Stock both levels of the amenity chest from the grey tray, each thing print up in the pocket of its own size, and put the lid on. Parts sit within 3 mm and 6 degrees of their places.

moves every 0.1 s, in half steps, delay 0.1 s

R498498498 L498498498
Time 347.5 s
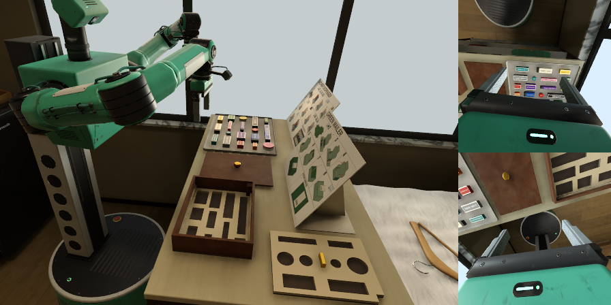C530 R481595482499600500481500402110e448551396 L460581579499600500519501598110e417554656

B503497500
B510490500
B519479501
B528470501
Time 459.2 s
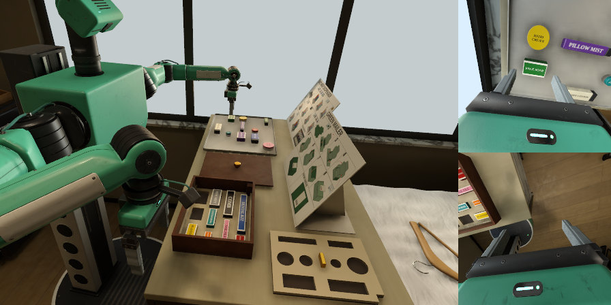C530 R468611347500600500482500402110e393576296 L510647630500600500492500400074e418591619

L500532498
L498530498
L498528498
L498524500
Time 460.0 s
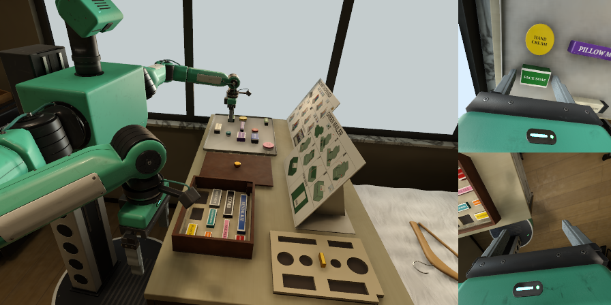C530 R468611347500600500482500402110e393576296 L510657630500600500492500400074e419590619

hold
L498498500500500500500
hold
hold
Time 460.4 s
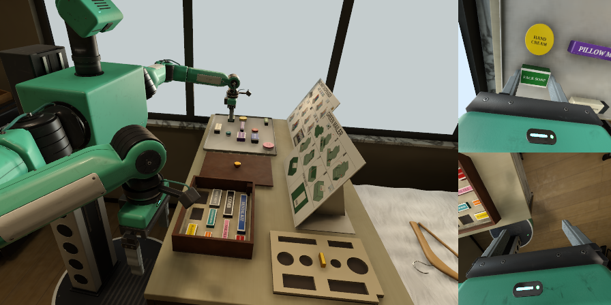C530 R468611347500600500482500402110e393576296 L510657630499600500492500400055e419590619

L498498498500500500494
hold
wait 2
L498472500
L498448494e494510498
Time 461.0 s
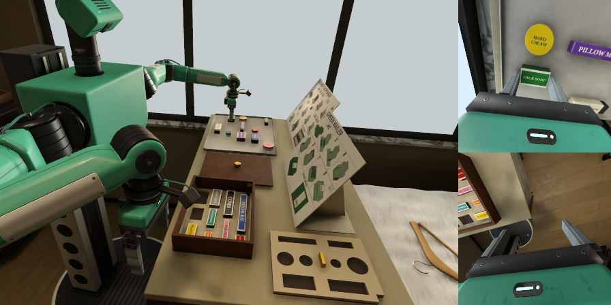C530 R468611347500600500482500402110e393576296 L510656630499600500492500400055e419590619

L493440462
L488446426
L482462404
L481474394e490506500
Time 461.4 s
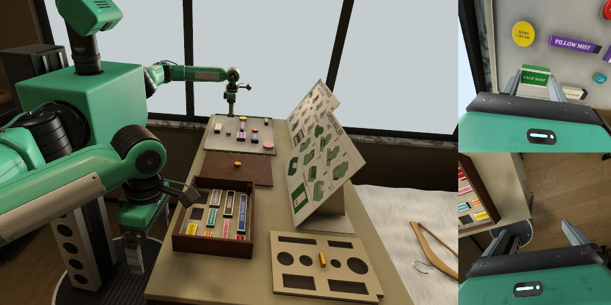C530 R468611347500600500482500402110e392575296 L509646620500600500492500400055e416592618

L483486392e498506500
L483490390e506502500
L483492390e508494502
L481494390e516490502
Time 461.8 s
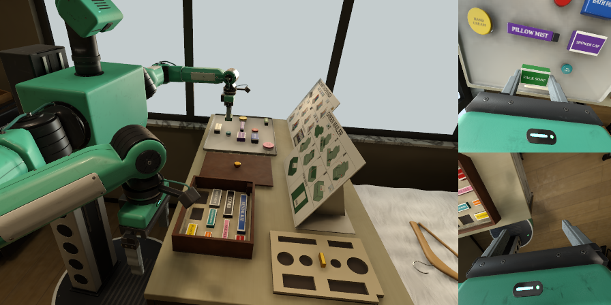C530 R468611347500600500482500402110e393576296 L505643594500600501492501400055e416592618

L481494390e526484501
L483494390e534482501
L483494390
L483494392
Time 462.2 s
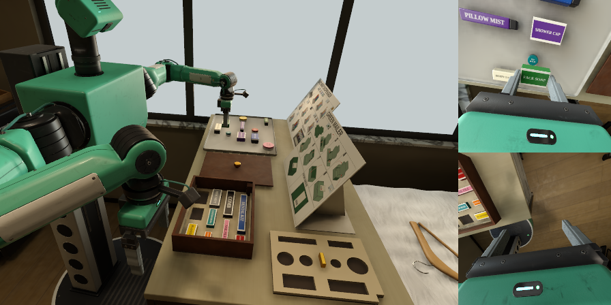C530 R468611347500600500482500402110e393575296 L502642570499600501492501400055e423589619

L483494392
L483494390
L483494392
L483494392
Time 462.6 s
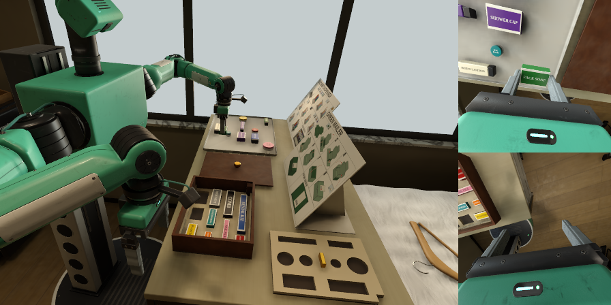C530 R468611347500600500482500402110e393575296 L499641550499600500492500400055e433582618

L483494390498502498500
L483494390e605442459
L483492392e611438445
L483492392e612442435
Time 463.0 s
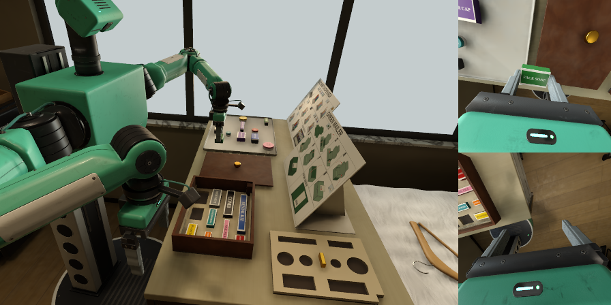C530 R468611347500600500482500402110e393575296 L495640524500600500491500400055e459569608

L483494392500500500500e614450423
L485494392e612452411
L485494392e606458401
L483494390e598464396
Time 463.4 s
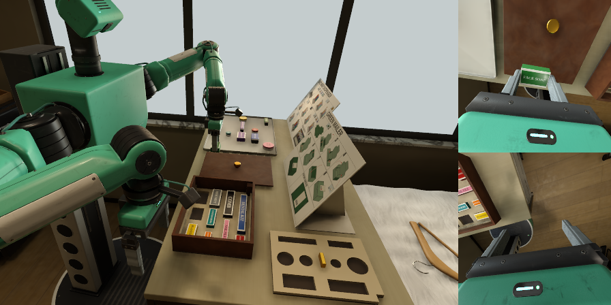C530 R468611347500600500482500402110e393576296 L492639504500600501491501400055e477561595

L485494392e587468390
L485494392
L485492392
L483494392
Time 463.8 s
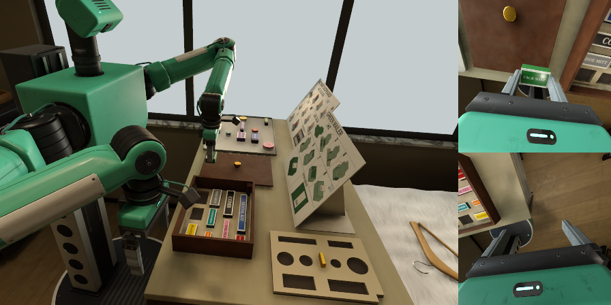C530 R468611347500600500482500402110e393576296 L489638480500600501491501400055e497553571

L483494392e549488379
L483494394e539490381
L483494394e529492381
L485494394498500498500
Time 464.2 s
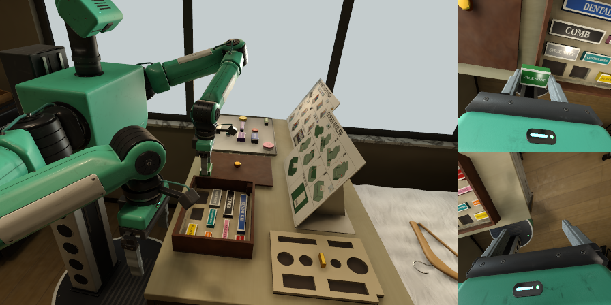C530 R468611347500600500482500402110e392576296 L485637454499600501491501400055e509550538

L485496394
L484498396
L484504408
L488506422
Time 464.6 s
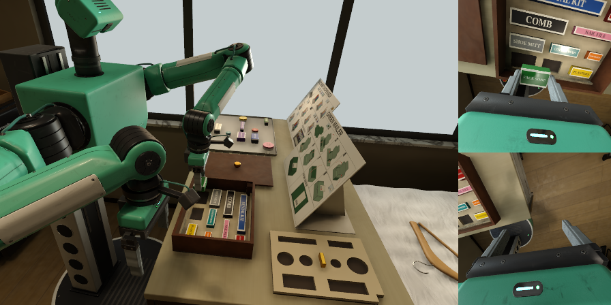C530 R468611347500600501482500402110e393576296 L482637434500600500491500400055e511551520

L493512448
L495514470
L496508488
hold
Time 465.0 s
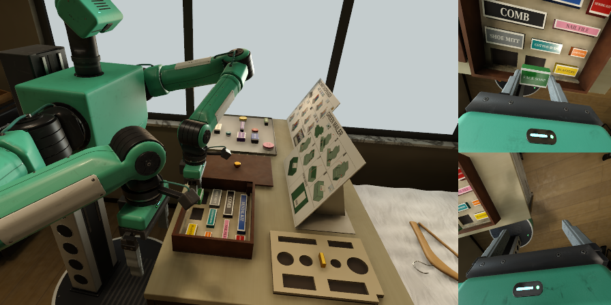C530 R468611347500600501482501402110e393576296 L481640423500600500491500400055e511554506

hold
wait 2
L500500504
L500500506
hold
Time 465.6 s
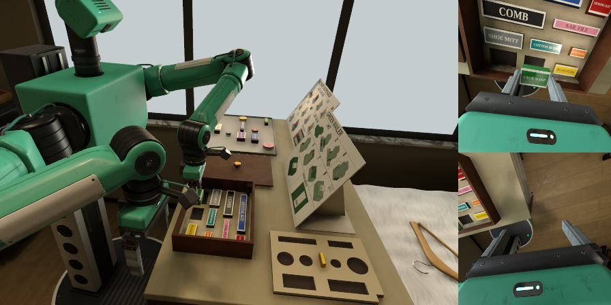C530 R468611347500600501482501402110e393576296 L481640424500600500491500400055e511554507

hold
hold
L498524502500500502500e502512492
L500550502498500502500
L500560502
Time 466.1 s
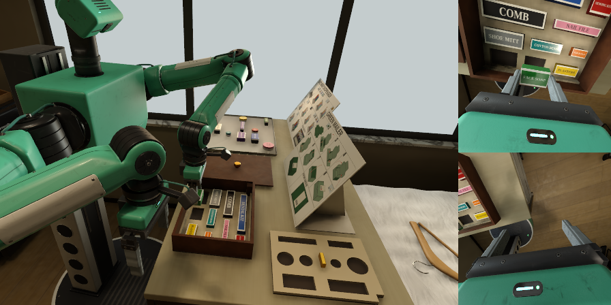C530 R468611347500600501482501402110e393576296 L481644424499600500491500400055e512557506

L498556502
L498544502
L498530502
L498520502
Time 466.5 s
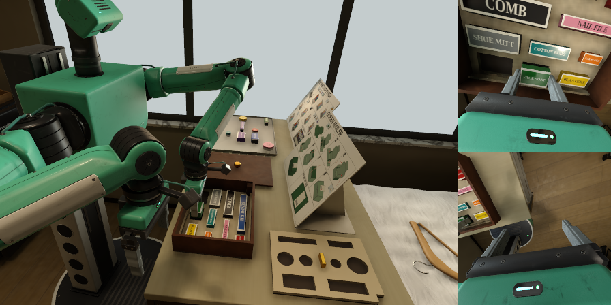C530 R468611347500600501482501402110e393576296 L481655424499600499491499400055e513563504

L498514502
L500506502
hold
hold
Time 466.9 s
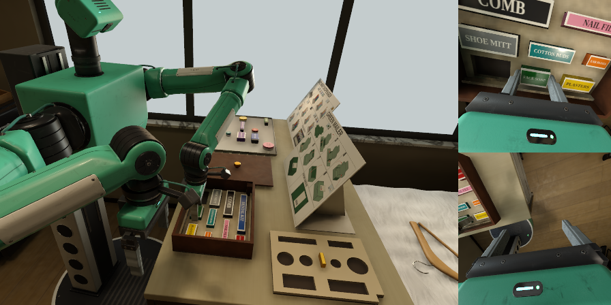C530 R468611347500600501482501402110e393576296 L481657424499600499491499400055e513564504

L498498502500500500510
L498498502500500500505
hold
hold
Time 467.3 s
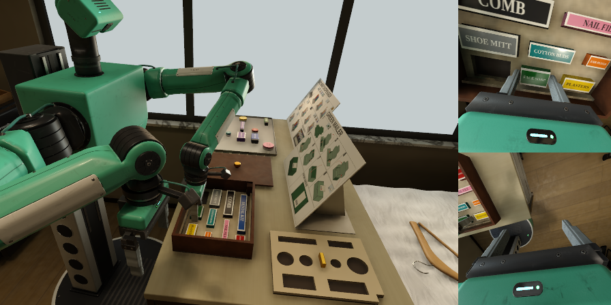C530 R468611347500600501482501402110e393576296 L481657424499600499491499400060e513564504

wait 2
L498474502
L498448504
L502426516
L507420534
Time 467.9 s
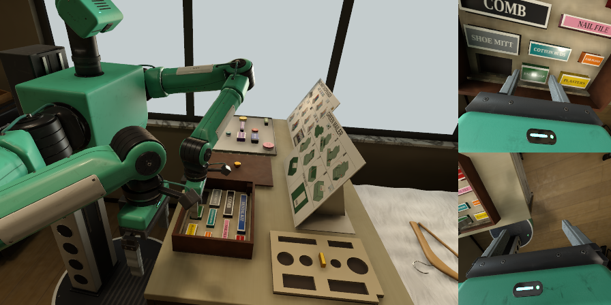C530 R468611347500600501482501402110e393576296 L481650424499600499491499400060e512559507

L516438564
L522466592e496474598
L527488605e495488610
L527496605500500500528e489496610
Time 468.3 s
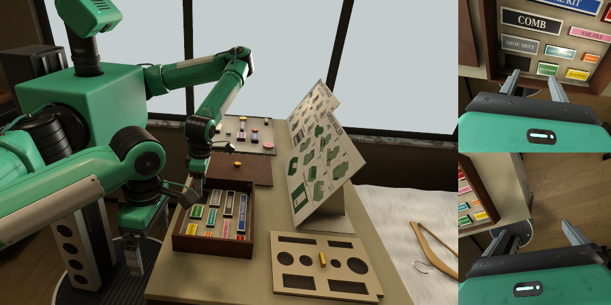C530 R468611347500600501482501402110e393576296 L484640436499600499491499400060e512553521

L527500605e483500610
L529500605
L527502605
L527504605
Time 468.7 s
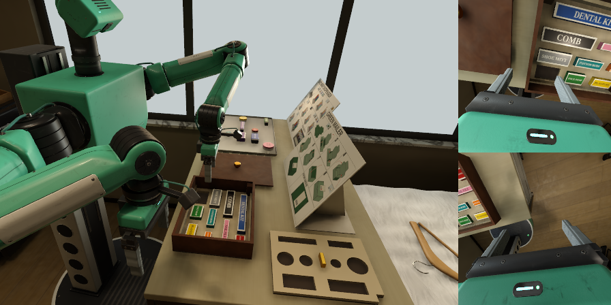C530 R468611347500600501482501402110e392575296 L491639461499600499491498400088e506553552

L529502607e453510609
L529502605e446512603
L527502605e438516603
L527502605e432520600
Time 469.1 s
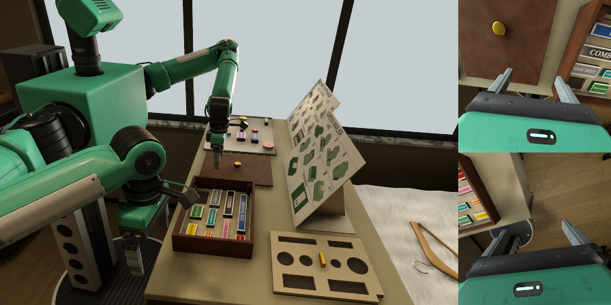C530 R468611347500600501482501402110e392576296 L498640484499600499491499400088e494556576

L529502605e428522592
L528500603
L527502605
L527502605
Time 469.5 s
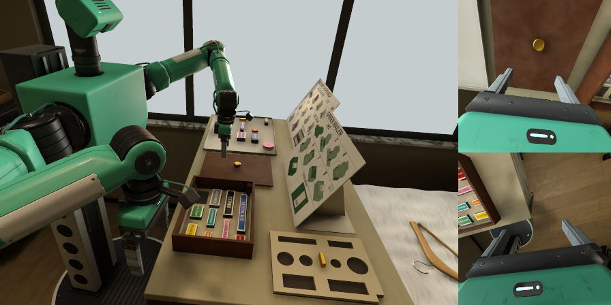C530 R468611347500600501482501402110e392576296 L504641506499600499491499400088e477562596

L529502605502498500500
L528502603e429524548
L528502601
L528502601
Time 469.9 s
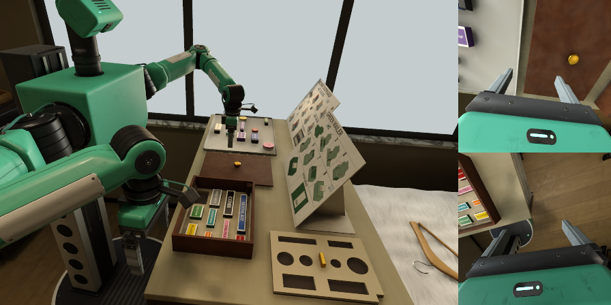C530 R468611347500600501482501402110e392576296 L510642526499600499492499400088e464567605

L526502603
L529502605
L528504603
L526508599
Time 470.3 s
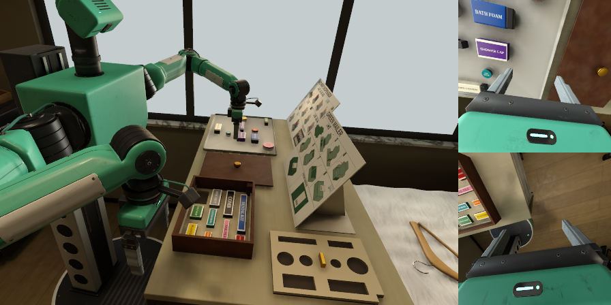C530 R468611347500600501482500402110e393576296 L517642551500600499492499400088e447576614

L524510589
L520512576
L513514552
L509514532
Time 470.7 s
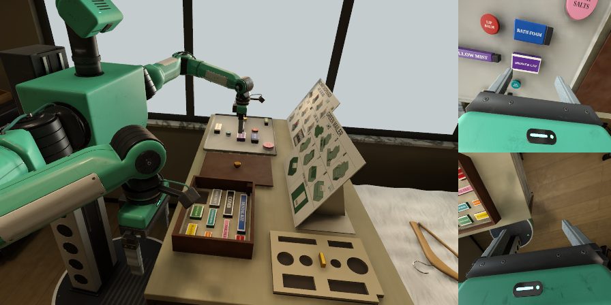C530 R468611347500600500482500402110e393576296 L522645569500600499492499400088e442579616

L502510514
hold
hold
hold
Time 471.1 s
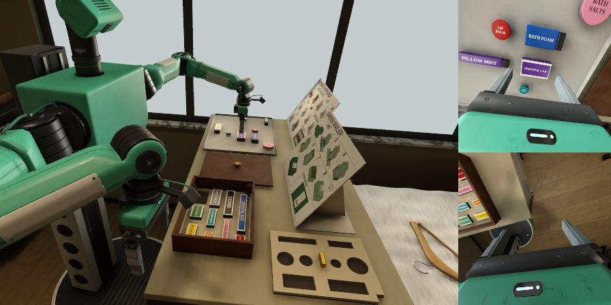C530 R468611347500600500482500402110e393576296 L523647572500600500492500400088e442579616

hold
hold
L498498498
hold
L498498498
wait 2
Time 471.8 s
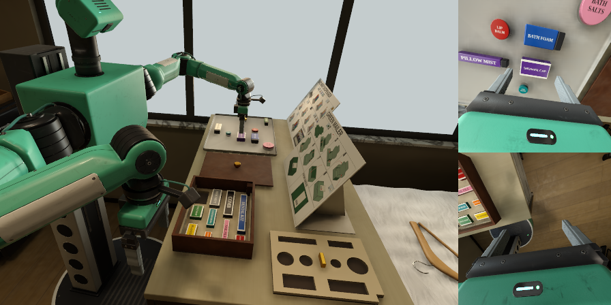C530 R468611347500600500482500402110e393576296 L523647571500600500492500400088e442579616

hold
L498510498
L500524498
L500532500
L498532500
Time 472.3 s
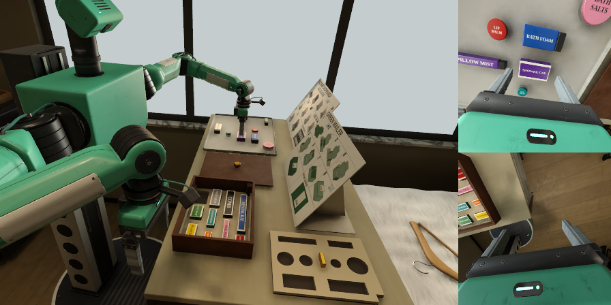C530 R468611347500600500482500402110e393576296 L523652571500600500492500400088e443579615

L498528500
L498526500
L498516500
hold
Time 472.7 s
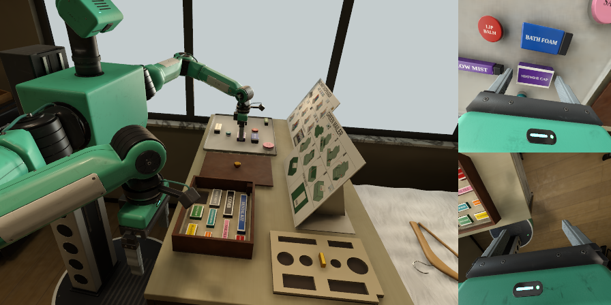C530 R468611347500600500482500402110e393576296 L523657571500600500492500400088e444579615

hold
L498498498500500500476
hold
hold
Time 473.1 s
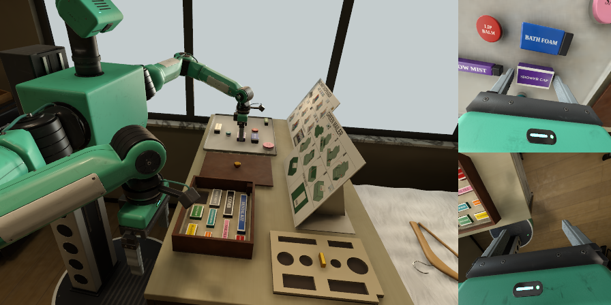C530 R468611347500600500482500402110e393576296 L523657571500600500492500400069e444579615

hold
hold
L498498500500500500495
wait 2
L498474500
L496450494
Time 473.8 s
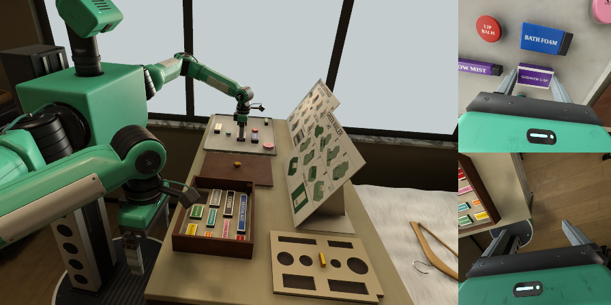C530 R468611347500600500482500402110e393576296 L523657571499600500492500400068e444579615

L487440466
L478444436
L472458415502500500500
L468474405e538478485
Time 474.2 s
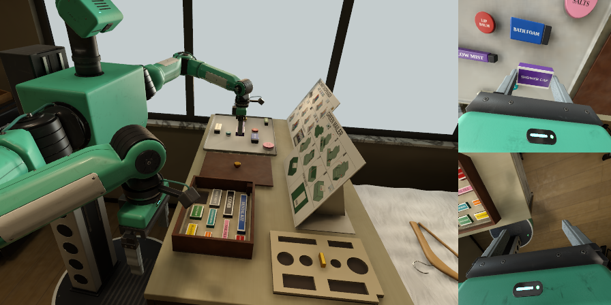C530 R468611347500600500482500402110e393576296 L519645559500600500492500400068e445578615

L466484401
L468486401500500500500
L466490401
L468490401
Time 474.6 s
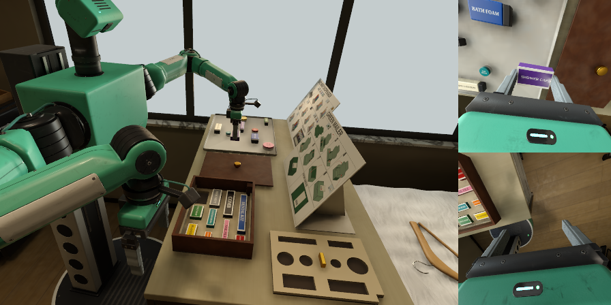C530 R468611347500600500482500402110e393576296 L512642538500600501492501400068e456573610

L468492401500502500500e575466456
L468490401e579460448
L468490401500500498500
L466490401
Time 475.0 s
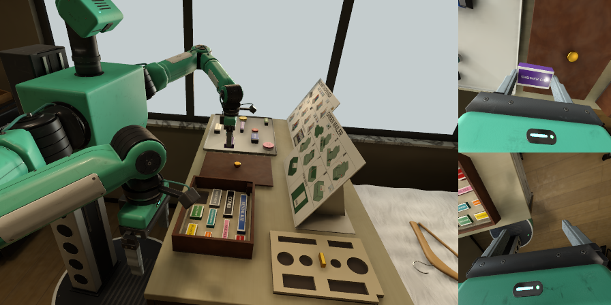C530 R468611347500600500482500402110e393576296 L506640516500600502492502400068e472565600

L466492401500500500500
L468492401
L468492401500500500500e580470408
L468490401502500500500e576466402
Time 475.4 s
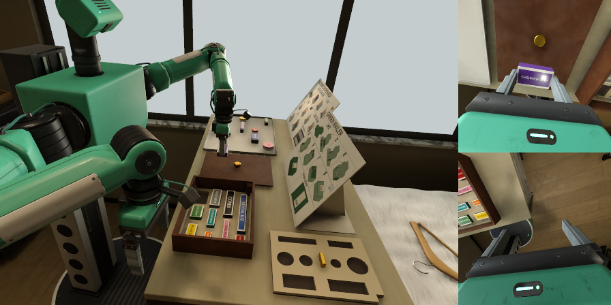C530 R468611347500600500482500402110e392575296 L499639495500600503492503400068e490560583

L468490401e570472396
L468492401e561482393
L468492403e553484389
L468492403500500498500
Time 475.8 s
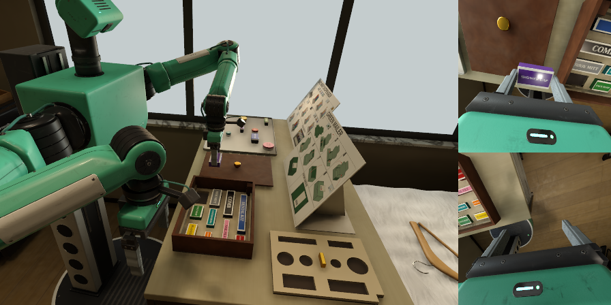C530 R468611347500600500482500402110e392576296 L492637473500600504492504400068e503554559

L468492403
L468496405500502500500
L472500415
L476504429500500500500
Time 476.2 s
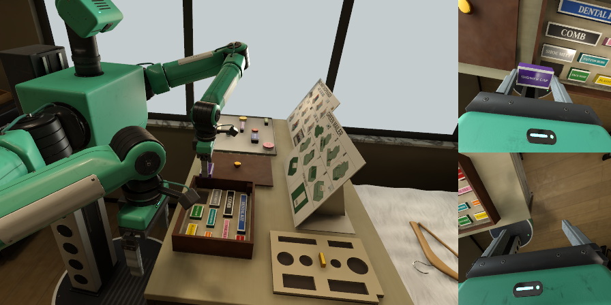C530 R468612347500600501482501402110e392576296 L485637452500600505491505401068e510553535

L483510450e508502436
L489514472
L494508488
hold
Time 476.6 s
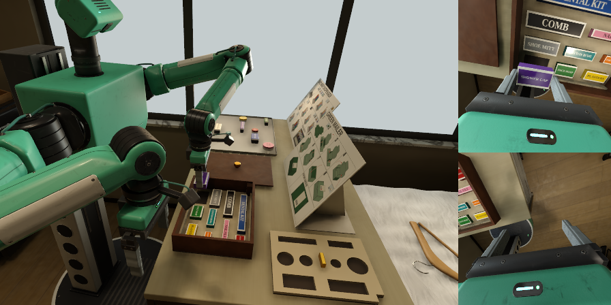C530 R468611347500600501482501402110e393576296 L483639445500600505491505400068e512554526

hold
hold
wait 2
L500500504
L500500506
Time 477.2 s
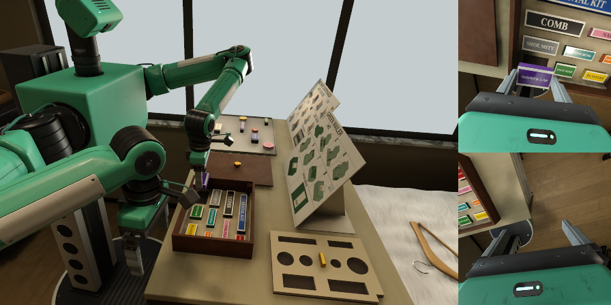C530 R468611347500600501482501402110e392576296 L483639445500600505491505400068e512554526

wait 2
L498498502
hold
L498512502
L498536502
